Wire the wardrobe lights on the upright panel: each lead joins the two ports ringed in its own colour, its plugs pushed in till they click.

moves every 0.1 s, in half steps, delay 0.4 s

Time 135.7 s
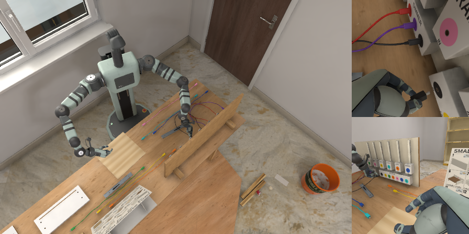C561 R403920417544561565583500444015t513520604i513559605m505537562r492534555e331871461 L552956460512559421459430441000t513467604i513447605m506462552r492464547e531894543

L507498497
L506500498
L506500498
hold
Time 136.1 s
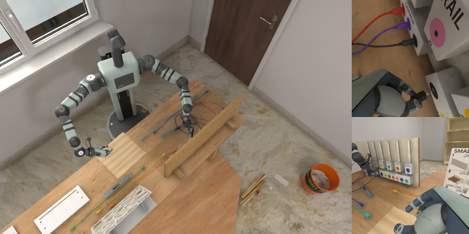C561 R403920417544561565583500444015t513520604i513559605m505537562r492534555e331871461 L554956459507562422459430442000t513467604i513447605m506462552r492464547e530893541

hold
L501498502
Lt503484494
hold
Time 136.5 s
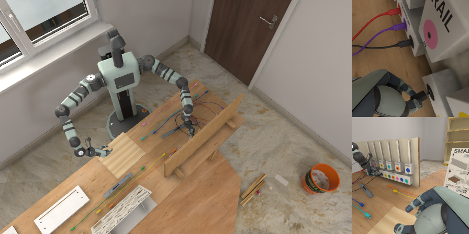C561 R403920417544561565583500444015t513520604i513559605m505537562r492534555e331871461 L555956458507562422459430442000t513467604i513447605m506462552r492464547e530893540

hold
L501498502500502500500t503480491i503519493
L504498500t504479490i504520492
L506498498i504521492
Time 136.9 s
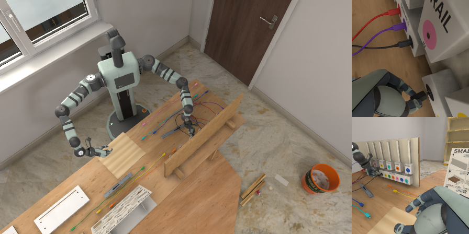C561 R403920417544561565583500444015t513520604i513559605m505537562r492534555e331871461 L555956458507562422459430442000t513467604i513447605m506462552r492464547e530893540

L505498496
L508498492
L506494489t503481491i497523490
L504494489
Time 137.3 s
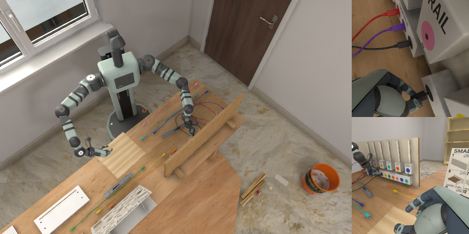C561 R403920417544561565583500444015t513520604i513559605m505537562r492534555e331871461 L555956458506562422458430442000t513465604i517447605m506462552r492464547e530892539

Lt508483492
Li502522491
hold
Lt510481491
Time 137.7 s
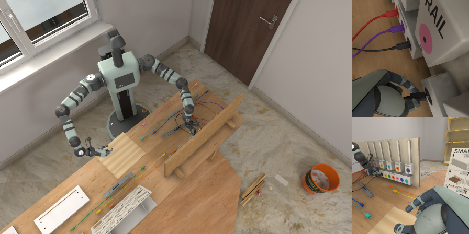C561 R403920418544561565583500444015t513520604i513559605m505537562r492534555e331871461 L557956457506562422459430441000t510464603i515446605m506462552r492464547e529892538

hold
Lt509476488i505526489
L504500494t509473485i506529486
L505498491
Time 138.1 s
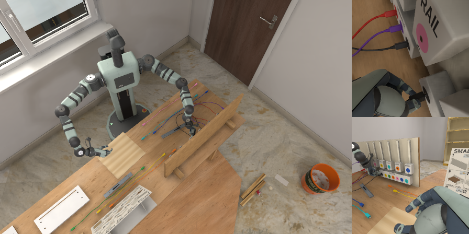C561 R403920417544561565583500444015t513520604i513559605m505537562r492534555e331871461 L556956457506562422458430442000t511465603i513446605m506462552r492464547e529892538

L508496488i506529485
L509496485498500501500
L508496483
L508494483
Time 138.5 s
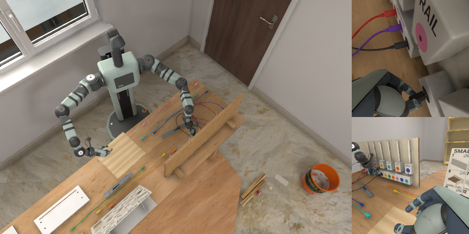C561 R403920418544561565583500444015t513520604i513559605m505537562r492534555e331871461 L556956456506562422458430442000t512465603i513446605m506462552r492464547e529892537

hold
Lt505474486i506531485
hold
hold
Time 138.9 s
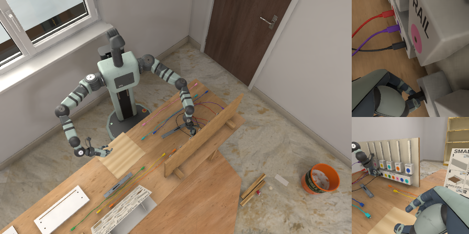C561 R403920418544561565583500444015t513520604i513559605m505537562r492534555e331871461 L557956455505563422458431441000t511464603i513445605m506462552r492464547e528891536

hold
L501498491t506483492i504522492
L498500496t502496499i501506499
L496500500t500501500i499500500
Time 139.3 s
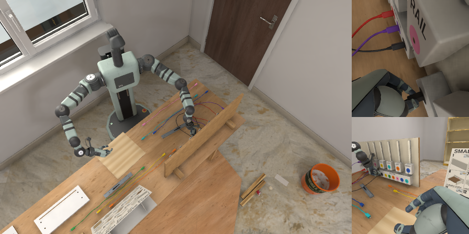C561 R403920418544561565583500444015t513520604i513559605m505537562r492534555e331871461 L557956455505563422459431441000t508463602i512445605m506462552r492464547e528891535

L496500502i499500500
L495492509t500501500i500500499
L494478516t500501500
L489460524497508497500t500504500i501498499
L483446527493516494500t501511501i501496500m500501504r500501503
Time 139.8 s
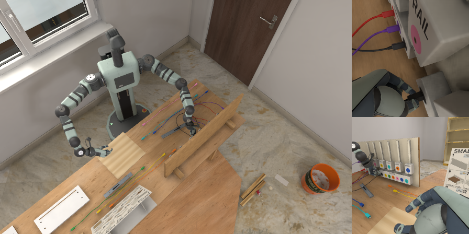C561 R403920417544561565583500444015t513520604i513559605m505537562r492534555e331871461 L557956455506562422458430442000t509464603i512442606m506462552r492464547e528892537

L480444528490530491500t503513502m500501505r500501504
L475444524485542489500t503511501i500499500r500500505
L473448518483548486500t503507501i500502500m500500505r500501505
L471452514481550486500i500503500m500500505r500501504e516496567
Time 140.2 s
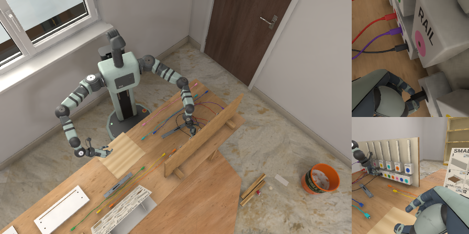C561 R403920417544561565583500444015t513520604i513559605m505537562r492534555e331871461 L556950458503560420455430445002t508466603i513441605m506462552r492464547e532889543

L469456513481550486500i500503500r500501503e511498561
L468456512481550486500r500500502e508496553
L468458507483550486500m500500501
L469458504481550486500r500500501
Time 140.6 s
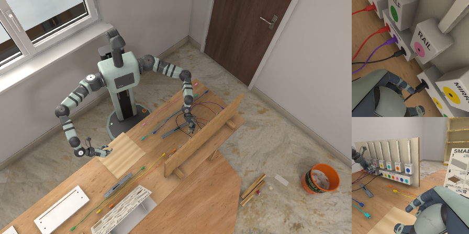C561 R403920417544561565583500444015t513520604i513559605m505537562r492534555e331871461 L550939462484553416436430468015t512478604i513439605m506463559r492466553e537887558

L469462504481550486500
L467462505481550486500
L467464503481550486500
L468464501480550485500
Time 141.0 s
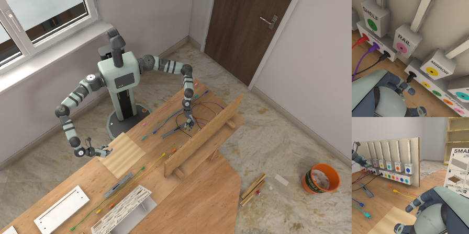C561 R403920417544561565583500444015t513520604i513559605m505537562r492534555e331871461 L543929463459545421423436503015t512480604i513441605m506464562r492466555e539885569

L467468499482550484500
L467470499483550486500
L467470499483550486500
L467470499481550486500
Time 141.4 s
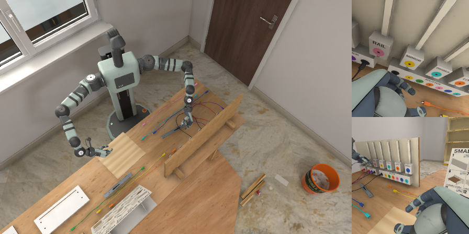C561 R403920417544561565583500444015t513520604i513559605m505537562r492534555e331871461 L535922464437541434425446539015t512480604i513441605m506464562r492466555e539884573

L466472497481550486500e498502466
L468476496481550486500
L466480497483550486500
L469480498482550484500
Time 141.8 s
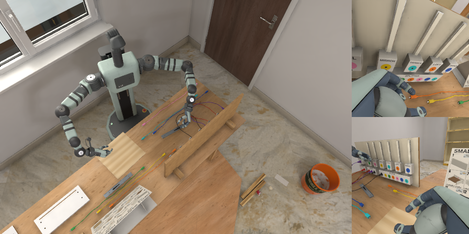C561 R403920417544561565583500444015t513520604i513559605m505537562r492534555e331871461 L528915464421541454439461569015t512480604i513441605m506464562r492466555e539882571

L468482496482550484500
L468486496483548486500
L469492498483550486500
L471498499483550486500
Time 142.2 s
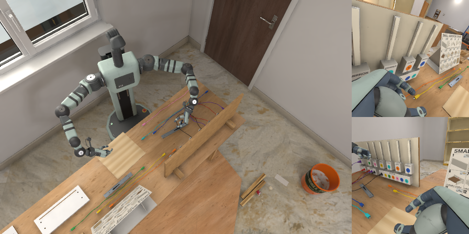C561 R403920417544561565583500444015t513520604i513559605m505537562r492534555e331871461 L521911463413546479466477591015t512480604i513441605m506464562r492466555e538881562

L475508498481550486500
L480514498483546486500
L487510501489528489500
hold
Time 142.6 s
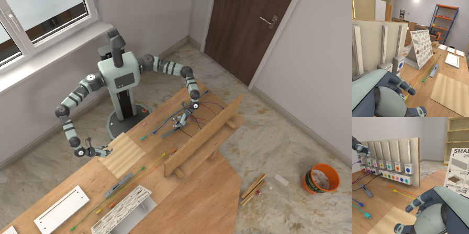C561 R403920417544561565583500444015t513520604i513559605m505537562r492534555e331871461 L514909463416554504499491600015t512480604i513441605m506464562r492466555e536875549

L501500506500502500500
hold
hold
hold
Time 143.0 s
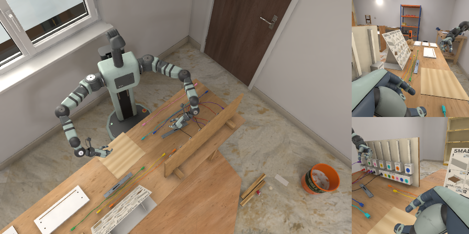C561 R403920417544561565583500444015t513520604i513559605m505537562r492534555e331871461 L511911462424562519524500597015t512480604i513441605m506464562r492466555e532871540

B500501506
B500502516
B500504528
B500505539
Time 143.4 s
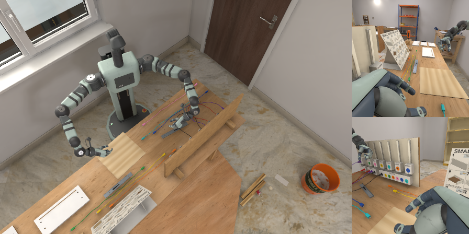C561 R403920417544561565583500444015t513520604i513559605m505537562r492534555e331871461 L511911463424561520525499597015t512480604i513441605m506464562r492466555e532870540

B501507549
B501508558
B501509566
B500509572
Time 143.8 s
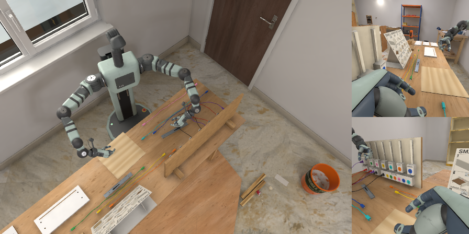C561 R412920417541561568586500448015t513520604i513559605m505537562r492534555e340871456 L517911469423562516519499598015t512480604i513441605m506464562r492466555e535870549

B500510577
B500510580
B500511582
B500511581
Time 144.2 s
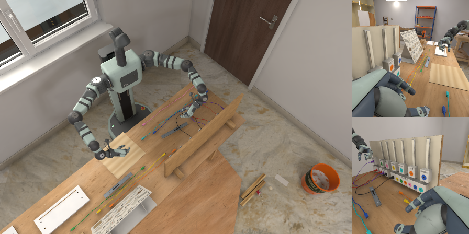C561 R441920421528561574593500464015t513520604i513559605m505537562r492534555e364871447 L536911490421561502502499600015t512480604i513441605m506464562r492466555e538870574

B500511578
B501510575
B501509570
B500508562
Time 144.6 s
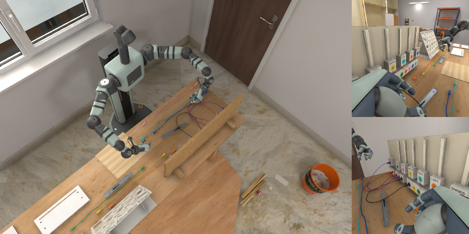C561 R477920435510561578599500487015t513520604i513559605m505537562r492534555e396871441 L553911524423561483478499598015t512480604i513441605m506464562r492466555e536870606

B500507554
B500506544
B501504533
B500503521
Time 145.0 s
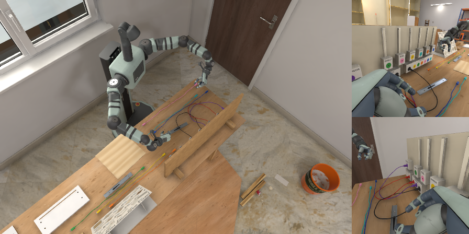C561 R506920454493561579600500508015t513520604i513559605m505537562r492534555e425871443 L562911557428561467458499591015t512480604i513441605m506464562r492466555e528870633

B500501510
hold
hold
hold
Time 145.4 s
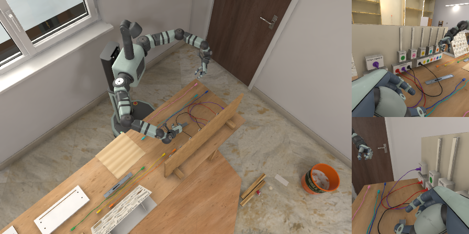C561 R521920467484561577598500520015t513520604i513559605m505537562r492534555e439871446 L564911577432561459448500585015t512480604i513441605m506464562r492466555e522870645

hold
hold
R499502503 L497502503
R496512502e505516502 L496514502e502514495
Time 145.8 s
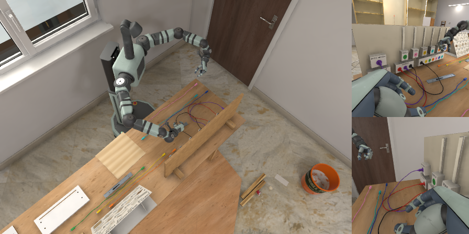C561 R522920468483561577598500521015t513520604i513559605m505537562r492534555e440871446 L563911578433561459447499585015t512480604i513441605m506464562r492466555e522870646

R496528502e505532502 L496530502e501532493
R498540501e505542502 L498540501e503542492
R501536502e505540502 L498536501e501538493
R499524503e505528502 L498524501e502526495
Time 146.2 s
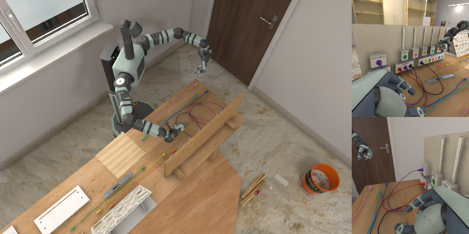C561 R522921468483561577598500521015t513520604i513559605m505537562r492534555e440872446 L564912578433561458447499585015t512480604i513441605m506464562r492466555e522871646

L496508502
hold
hold
hold
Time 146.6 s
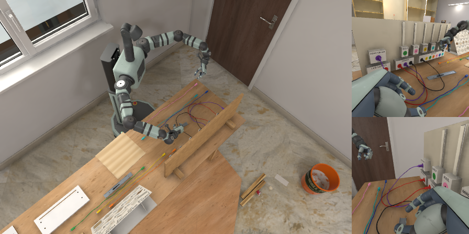C561 R522929468483561577598500521015t513520604i513559605m505537562r492534555e440880446 L564920578433561459447499585015t512480604i513441605m506464562r492466555e522879646

hold
R477498477500506500500
R453498451499514498500
R428496424502522495500
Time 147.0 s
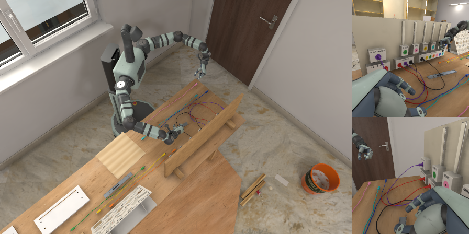C561 R522929468483561577598500521015t513520604i513559605m505537562r492534555e440880446 L563920578433561458447499585015t512480604i513441605m506464562r492466555e522879646

R414496411507526491500
R409498404512530488500
R409500404514532487500
R410502406517532488500
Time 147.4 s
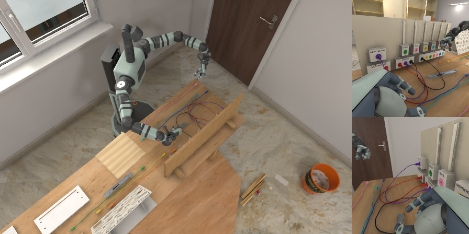C561 R516929462489562578599499515015t513520604i513559605m505537562r492534555e430880444 L564920578433561458447499585015t512480604i513441605m506464562r492466555e522879646

R410502406517534488500
R410506406514534492500
R410510406512534497500
R411514410506536504500
